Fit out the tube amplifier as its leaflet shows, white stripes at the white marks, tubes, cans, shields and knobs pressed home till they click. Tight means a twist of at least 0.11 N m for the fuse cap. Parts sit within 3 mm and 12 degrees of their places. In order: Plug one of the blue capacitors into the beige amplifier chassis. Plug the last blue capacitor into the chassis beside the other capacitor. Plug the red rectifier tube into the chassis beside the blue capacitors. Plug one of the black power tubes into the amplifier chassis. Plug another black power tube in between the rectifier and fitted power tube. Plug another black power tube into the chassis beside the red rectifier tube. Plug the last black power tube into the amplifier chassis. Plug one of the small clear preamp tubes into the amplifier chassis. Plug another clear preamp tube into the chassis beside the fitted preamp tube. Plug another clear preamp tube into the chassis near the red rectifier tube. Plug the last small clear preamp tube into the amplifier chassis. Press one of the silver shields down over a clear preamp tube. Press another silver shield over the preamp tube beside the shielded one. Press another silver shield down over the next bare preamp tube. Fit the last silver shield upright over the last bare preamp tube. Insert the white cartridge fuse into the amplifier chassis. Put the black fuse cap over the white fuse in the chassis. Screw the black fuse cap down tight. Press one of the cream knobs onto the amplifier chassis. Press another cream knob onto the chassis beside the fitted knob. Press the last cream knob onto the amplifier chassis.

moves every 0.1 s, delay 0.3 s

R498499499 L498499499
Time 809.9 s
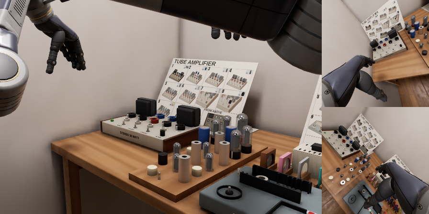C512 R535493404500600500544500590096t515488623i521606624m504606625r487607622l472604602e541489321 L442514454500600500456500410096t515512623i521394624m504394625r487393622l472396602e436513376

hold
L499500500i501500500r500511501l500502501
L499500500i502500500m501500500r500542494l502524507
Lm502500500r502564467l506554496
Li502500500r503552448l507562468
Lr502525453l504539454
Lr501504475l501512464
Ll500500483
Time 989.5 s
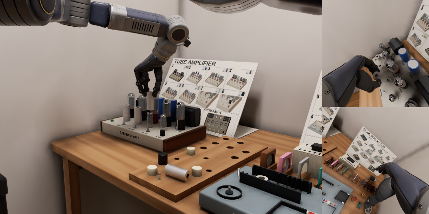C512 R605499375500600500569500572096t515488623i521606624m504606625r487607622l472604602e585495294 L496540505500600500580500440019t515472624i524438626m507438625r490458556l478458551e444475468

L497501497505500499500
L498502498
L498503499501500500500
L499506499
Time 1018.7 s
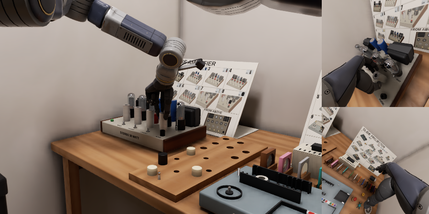C512 R605499375500600500569500572096t515488623i521606624m504606625r487607622l472604602e585495294 L507556494500600503534503406033t514478624i524430625m506429625r490459561l478460554e446470467

L499487499497500500500r500500502
L499484493498501500500e497489499
L498484486499503500500r500501501l501500502e498487498
L498490484500504500500
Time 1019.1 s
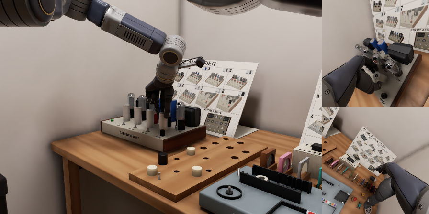C512 R605499375500600500569500572096t515488623i521606624m504606625r487607622l472604602e585495294 L507553494500600501534501406033t515478624i524430625m506429625r490459565l478460557e445468467

L499496486500503500500r500500501
L499499492500502500500l500501501
hold
hold
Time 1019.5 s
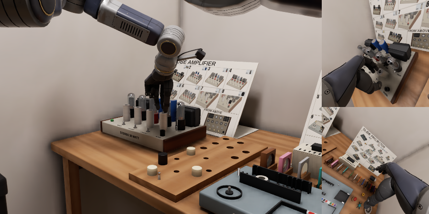C512 R605499375500600500569500572096t515488623i521606624m504606625r487607622l472604602e585495294 L506548488500600500530500405033t515478624i524430625m506429625r490460566l479460559e443464466

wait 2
Lt500503501i499494502m500504498
Lt500514502i497483502m499517486
Lt500525501i494473500m500527467
Lt500529498i493472497m500522458
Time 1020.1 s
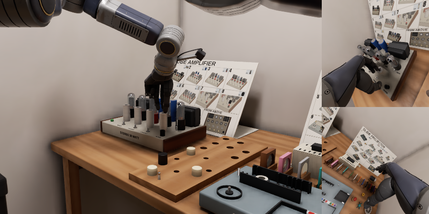C512 R605499375500600500569500572096t515488623i521606624m504606625r487607622l472604602e585495294 L506548487500600500529500404034t515478624i523428626m506430625r490460566l478461560e443464466

Lt501522497m501511468
Lm501501482
Li499498499m501500492
hold
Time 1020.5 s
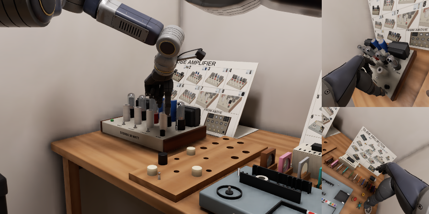C512 R605499375500600500569500572096t515488623i521606624m504606625r487607622l472604602e585495294 L506548487500600500529500404066t515507624i516397625m506457583r490460566l478461560e443464466

L499499498t500497501i500503501m500500498
L499499492500502500500t500489501i500512501
L499498485500504500500i500517501
L498498477500506500500t500487500
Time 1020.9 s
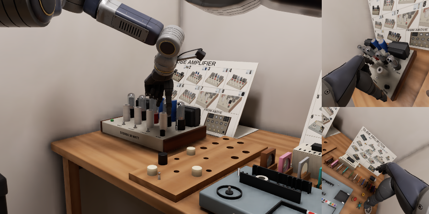C512 R605499375500600500569500572096t515488623i521606624m504606625r487607622l472604602e585495294 L506548487500600500529500404071t515512623i515395624m506457575r490460566l478461560e443464466

L498499471500508500500t499489500i499512500e501494499
L498500469500509500500t500487500i500514500
L498500469500510500500t500486500i500513500
L498500470500511500500t500488500i500512500
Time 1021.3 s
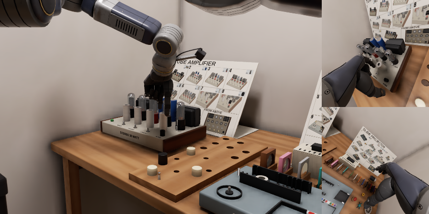C512 R605499375500600500569500572096t515488623i521606624m504606625r487607622l472604602e585495294 L506548478500600500520500402047t515497624i515413625m506457575r490460566l478461560e443463466

L498499470500511500500t500490500i500511500
L498499469500511500500t500491500i500511500e504497500
L498500469499511500500t500491500i500505500e507497499
L498500469499511500500t500490500i500505500
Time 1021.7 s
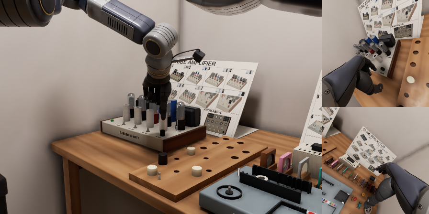C512 R605499375500600500569500572096t515488623i521606624m504606625r487607622l472604602e585495294 L506548464500600501504501400024t515482624i515429625m506457575r490460566l478461560e443462466

L498500469500511500500t500499499i500503499m500500499
L498500469500511500500t500495498i501509498m500500498r500500498l501499498
L498500469500511500500t500499500i499500500m500500499r500501500l501500500
L498501470500511500500t500495500i500502500r500500499l500500499e515501499
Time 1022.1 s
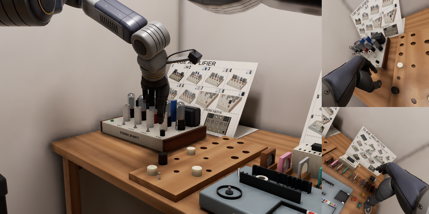C512 R605499375500600500569500572096t515488623i521606624m504606625r487607622l472604602e585495294 L505548450500600501487501401011t515472624i515436625m506457575r490460566l478461560e447461466

L498502470500510500500t501492499i501505499m500500498r500499498l500500498e519501498
L498503470500509500500t500499501i500499501m500500501r500500501l500500501
L498505470499509500500t500499500i500500501r500500501l500500501
L498510472499509500500t500496499i500504499m500500499r499500500l501500500
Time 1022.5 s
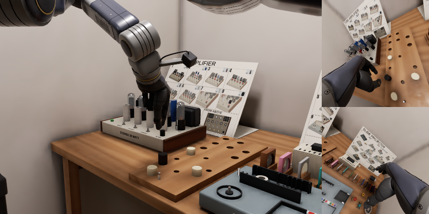C512 R605499375500600500569500572096t515488623i521606624m504606625r487607622l472604602e585495294 L504548437500600501471501404005t515468624i516440624m506457573r490460565l479461559e454463465

L498514475500508500500t500501500i500498500m500500501r500500501l500500501
L498518478500507500500e524518495
L499522482500505500500i499495501l500500501e522519495
L499526490500503500500e516520495
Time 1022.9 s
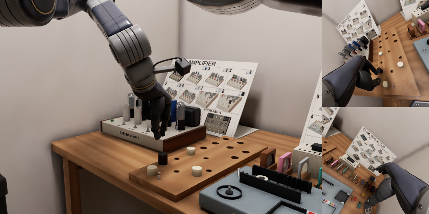C512 R605499375500600500569500572096t515488623i521606624m504606625r487607622l472604602e585495294 L504553425500600500458500409000t516465623i516443624m506457573r490460565l479461559e464469464

L498527496
L498523499e499523500
L499516500e492523502
L499508500e493514502
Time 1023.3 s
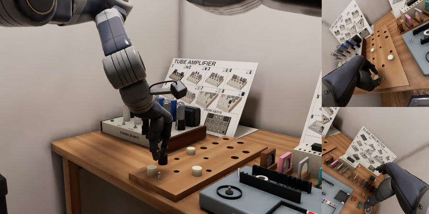C512 R605499375500600500569500572096t515488623i521606624m504606625r487607622l472604602e585495294 L504564420500600500453500412006t515469624i515439625m506457575r490460566l479461560e472479461

hold
hold
hold
L498506500
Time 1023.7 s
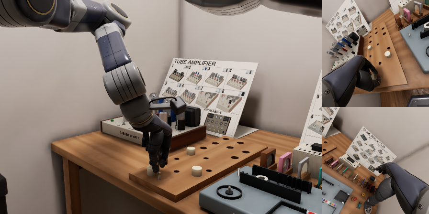C512 R605499375500600500569500572096t515488623i521606624m504606625r487607622l472604602e585495294 L504568420500600500453500412006t515469624i515439625m506457575r490460566l479461560e470485462

L498511500
L499511500
L499509500
L499505499
hold
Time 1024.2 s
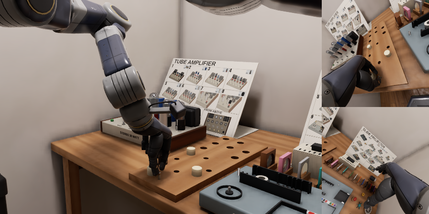C512 R605499375500600500569500572096t515488623i521606624m504606625r487607622l472604602e585495294 L504572420500600500453500411006t515469624i515439625m506457575r490460566l479461560e470488461

hold
Lt500496500i501503500
Li501504500
Lt500496500
